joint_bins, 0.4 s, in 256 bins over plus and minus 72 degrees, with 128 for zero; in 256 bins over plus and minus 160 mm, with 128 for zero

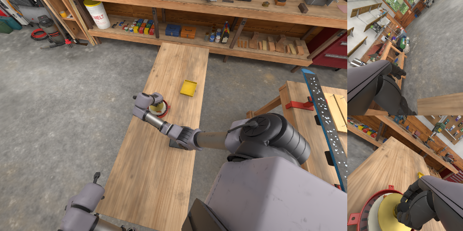R joints 24 -4 70 -40 -92 86, 541 -339 96, 1 1 -100, 7 -100 -1, 20, tips 15 30 124, 22 65 125, 5 64 124, -12 42 56, -28 40 51. L joints 4 4 121 147 99 -150, 451 295 159, -10 21 -97, -69 -72 -9, 96, tips 15 12 123, 26 -105 124, 5 -106 125, -16 -106 122, -40 -102 103. Torso joints 621. Base. Camera 193 -50 831, 23 -34 -91, -83 -55 0

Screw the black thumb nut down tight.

145 129 101 137 108 173 16 127 119 132 129 133 130 128 133 130 128 129 128 128 129 128 128 128 128 128 128 128 255 128 128 128 128 128 128 128 128 128 128 128 128 128 128 128 128 128 128 128
